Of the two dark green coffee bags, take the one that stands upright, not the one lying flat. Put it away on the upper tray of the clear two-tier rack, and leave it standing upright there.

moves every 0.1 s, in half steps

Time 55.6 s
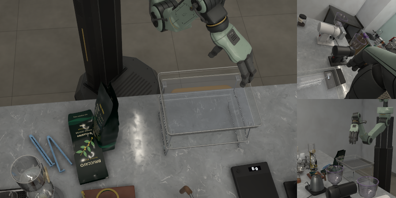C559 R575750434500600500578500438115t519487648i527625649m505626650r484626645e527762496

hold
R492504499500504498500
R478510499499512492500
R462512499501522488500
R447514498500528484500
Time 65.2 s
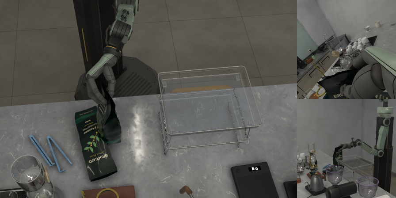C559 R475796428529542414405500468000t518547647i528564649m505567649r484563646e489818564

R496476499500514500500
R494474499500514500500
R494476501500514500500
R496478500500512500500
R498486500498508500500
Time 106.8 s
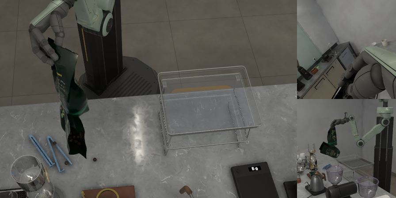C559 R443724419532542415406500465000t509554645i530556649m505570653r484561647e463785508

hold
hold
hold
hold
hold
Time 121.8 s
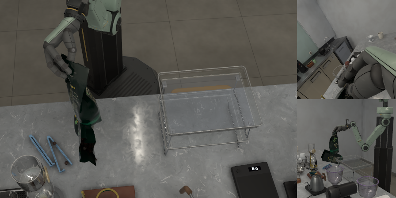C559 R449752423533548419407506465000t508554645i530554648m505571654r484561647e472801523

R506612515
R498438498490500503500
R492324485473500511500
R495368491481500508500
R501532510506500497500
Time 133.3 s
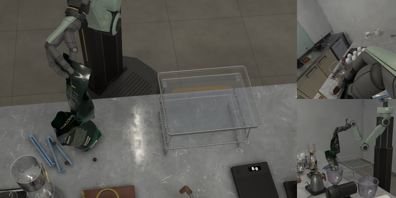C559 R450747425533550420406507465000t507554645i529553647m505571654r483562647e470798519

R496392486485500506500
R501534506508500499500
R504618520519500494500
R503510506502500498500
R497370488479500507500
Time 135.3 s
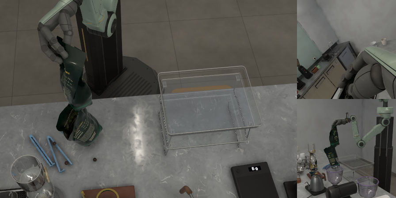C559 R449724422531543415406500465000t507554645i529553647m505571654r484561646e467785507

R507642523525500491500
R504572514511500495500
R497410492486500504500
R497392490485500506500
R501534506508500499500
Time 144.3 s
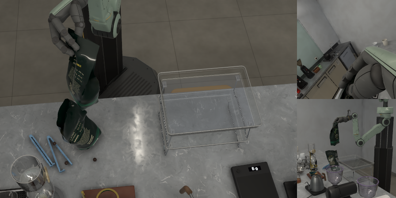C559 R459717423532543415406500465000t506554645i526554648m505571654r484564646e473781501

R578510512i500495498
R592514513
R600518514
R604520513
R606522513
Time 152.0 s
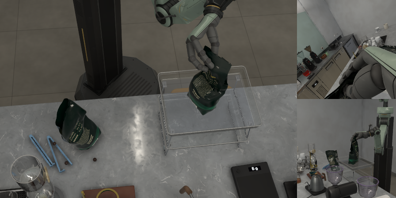C559 R560750435532543415406500465009t516544648i527567651m505576652r483574646e533798534

Rt505471500i499523499m501517498
Rt503481499i500511498r500510500
Rt501495500i500506499
Rt499502501m500501500
Rr500502500
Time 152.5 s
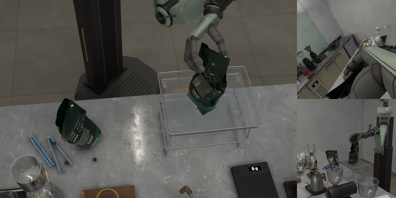C559 R560751435532543415406500465059t520515648i527593650m506593650r483593646e533798534

Rt499504500
hold
hold
hold
hold
R500500498
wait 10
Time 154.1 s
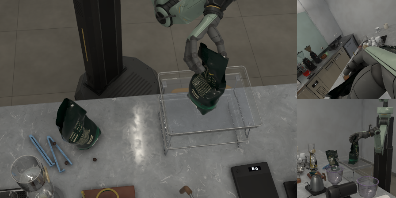C559 R560751435532543415406500465055t520519649i527593650m506593650r484594646e533798534

R499500504t500496500i500503500m500503500r500504500
R495498511t500493500i500507500m500507500r500507500
R492494519t500490500i500510500m500510500r500510500
R491490525t500489500i500511500m500511500r500511500
R486486534t500488500i500511500m500511500r500511500
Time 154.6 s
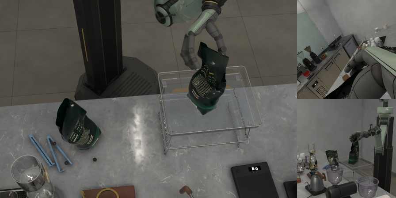C559 R558749440532543415406500465078t519508649i527605650m505605650r483606646e533799536

R483484540t500488500i500511500m500511500r500511500
R480482547t500488500i500511500m500511500r500511500
R478480551500498500500t500489500i500511500m500511500r500511500
R476478553t500490499m500511500r500510500
R476478553500498500500t500493499i500505500m500509500r500508499
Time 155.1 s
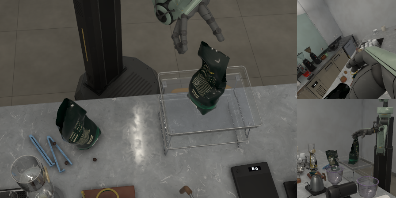C559 R552743453533542415407500464113t519490648i527622650m505622650r483623646e533800540

R478480553500496500500i500504499
R480482549
R481484541500498500500
R486486534
R489490526
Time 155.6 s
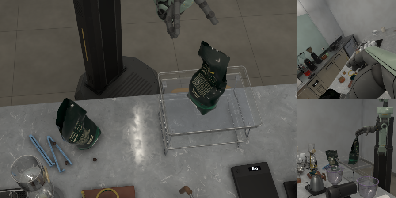C559 R547739465535542416408500462115t519487648i527625649m505626650r483626645e535801543

R492492519
hold
R498498502
hold
hold
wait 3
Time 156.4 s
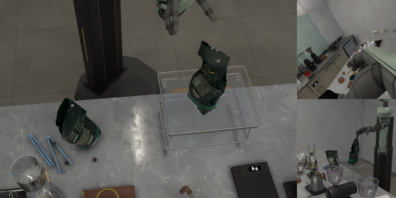C559 R547738467535542416408500462115t519487648i527625649m505626650r483626645e536801543

R489512489501492506500
R475526475499486512500
R459534465500480518500
R450536458500476520500
R444536459501472522500
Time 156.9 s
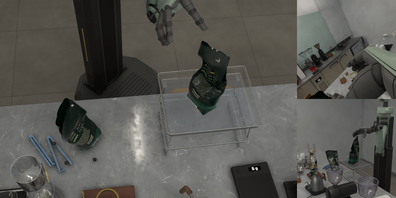C559 R539745460541547422415489449115t519487648i527625649m505626650r483626645e522807543

R445532461499472524500
R447526462499472522500
R445522465501474522500
R442516469501474522500
R442512471500472520500
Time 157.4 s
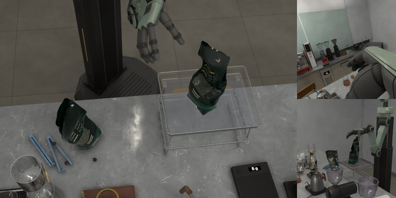C559 R525753450549558435436473428115t519487648i527625649m505626650r483626645e503811541

R442510473500472520500
R440508473499472520500
R440504473499472520500
R438502473500470520500
R438502475500470520500
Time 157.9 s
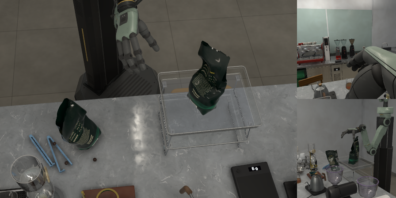C559 R509755444553568449465463414115t519487648i527625649m505626650r483626645e487809534

R439500477499470520500
R441500479499470520500
R441500479500470520500
R441500481498470518500
R439500481498470518500
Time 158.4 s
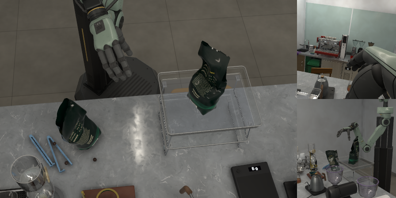C559 R492756438552578464499459409115t519487648i527625649m505626650r483626645e471801524

R439502481498470518500
R439504481498470518500i500498501m500499500r500498500
R441508481498470516500t500502500i500497501
R441512481498470516500t500506502i500494502m500498500r500496500
R441516481498470518500t500501500i500497500m500498500
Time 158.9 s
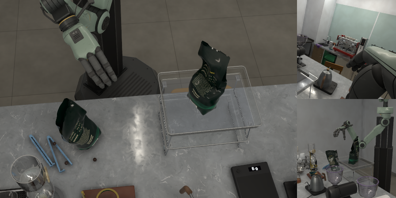C559 R475758434546586478533460414115t519490648i527622650m505625650r483624645e458791516

R441518479496470519500t500503501i500498500m500495500r500497500
R443524479496468517500t500503500i500498499m500495500r500496500
R443532479496468517500t500505500i500501498m500495500
R443538477494470517500t500505500m500495500r500496500
R442546475494470517500t500503500i500502498m500495500r500496501
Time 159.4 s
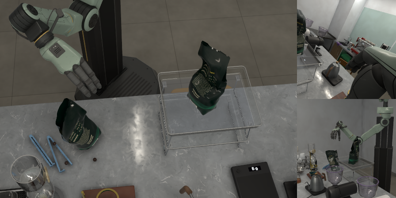C559 R458766428538592487563465431103t519496649i527616651m505618650r483618645e448780510

R442554473494470519500t500503500i500499499m500495500r500495501
R446560472492470519500t500502500i500499500m499500500r500496500
R450566474492472517500t500501500m500499500r501500500
R456568473494476515500t500503500i500497500m500497500r500498500
R463564476494480513500t500502500i500498500m500499500r500498500
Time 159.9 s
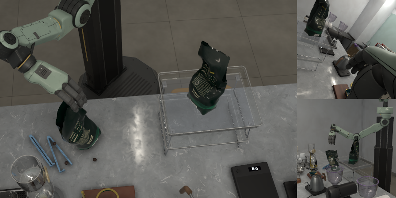C559 R444784421527596491584472454097t519499649i527616650m505614650r484614646e442767504

R471552481493484511500t500510501i500494501m500498500
R480536486497490508500t500501500i500498500m500498500
Rt500503500i500498500m500498500
R498502500498500502500t500508500i500495500m500496500
Rt500499500i500501500m500499500
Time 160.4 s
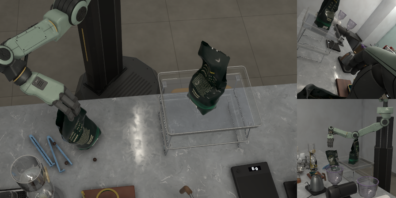C559 R439792418522597491589476462086t519505649i527610650m505611650r484612645e441762501

Rt500496500i501500500
R500504500i500502500m500501500
R500514500
R500526502
R500536502
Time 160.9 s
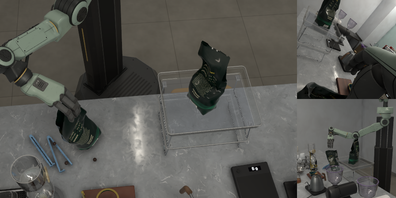C559 R439795418522597490589476462090t519502649i527611650m505610650r484612645e441763502

R500544504
R499546504
R500546504t500498500i500501500r500499500
R502544502t500503500i500499500m500499500
R506544499t500499500i500500499
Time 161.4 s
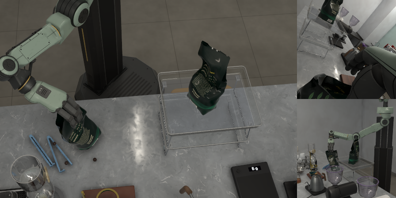C559 R439807419522597490589476462091t519501649i527611650m505610650r484611645e442767504

R510544499t500503500i500497500m500495500r500496500
R512538499t500505500i500494500m500492500r500493500
R510528499t500509499i500491500m500490500r500490500
R506516497t500510500i500490500m500495500r500495500
Rt500503500i500496500m500496500r500495500
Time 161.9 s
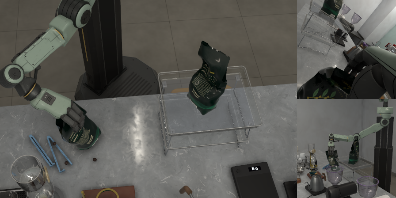C559 R441817418522597490589476462072t520510649i527602650m505600650r484602645e443768504

R500500500t500503500i500496500r500497500
Rt500501500i500499500m500499500r500495500
Rt500506500i500496500m500498500r500494500
Rt500501500i500498500m500497500r500498500
Rt500503500i500495500m500494500r500497500
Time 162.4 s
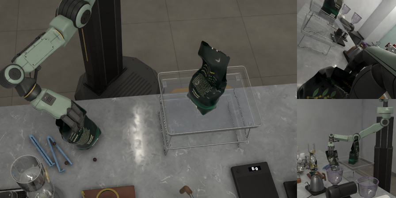C559 R441817418522597490589476462063t520515649i527597650m505598650r484596645e443768504

Rt500505500i500493500m500492500r500494500
Rt500509500i500490500m500490500r500491500
Rt500511500i500489500m500489500r500489500
Rt500511500i500489500m500489500r500489500
Rt500510500i500489500m500489500r500489500
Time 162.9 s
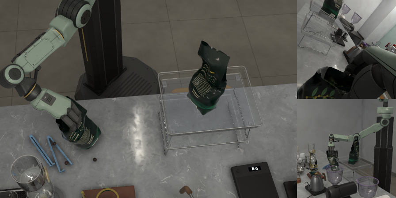C559 R441817418522597490589476462039t520526649i527584650m505583650r484584645e443768504

Rt500510500i500495500m500495500r500495500
Rt500506500i500495500m500495500r500495500
Rt500505500i500497500
Rt500502499i500498499m500499499r500496500
Rt500508498i500495499m500497499r500494500
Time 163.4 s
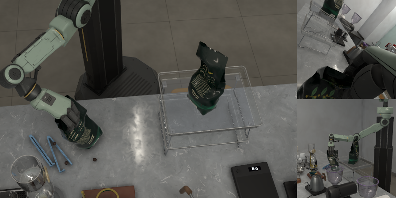C559 R441817418522597490589476462021t520536649i527575650m505575650r484575646e443768504

Rt501513496i500492498m500495498r500494500
Rt501514496i500491498
hold
Rt500505499m500498500r500498500
Rt500504499
Ri500497499m500498500r500498500
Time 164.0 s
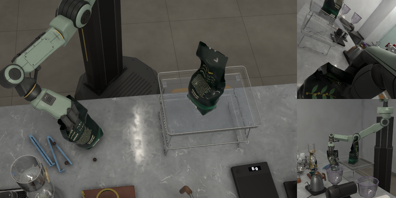C559 R441817418522597490589476462002t520548646i527568648m505570648r484568646e443768504

Rt500505499i500496499m500498500r500498500
hold
Ri500495499m500498500
Rt501506498r500498500
Ri500494498m500497499
Rt500507498i500494498
hold
Rt500507498r500499500
R500498502
R502488504i499493498
R503478506
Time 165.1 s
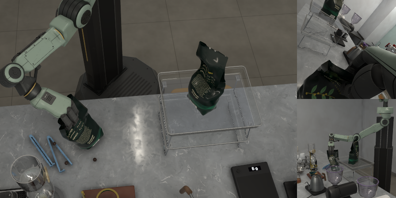C559 R441815418522597490589476462000t520548647i527568649m505567648r484565646e444769504

R505466507t500508497
R504458514500502502500m500497499r500499500
R501458524502510504500i500493498m500497500
R500466534504518503500
R499478538507524505500
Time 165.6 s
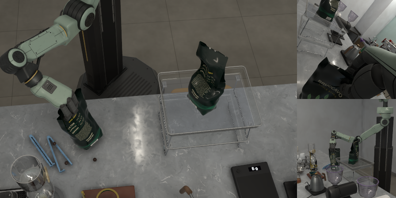C559 R442806424518598491586480452000t520549646i527567649m505566649r484564646e446777509

R497486541509530505500t501508498i500493498r500499499
R497492537509532507500m500498499
R496494535509532507500t501509498r500499500
R498496534509532507500i499492497m500497499r500499500
R498498534509532507500t502510497r500498500
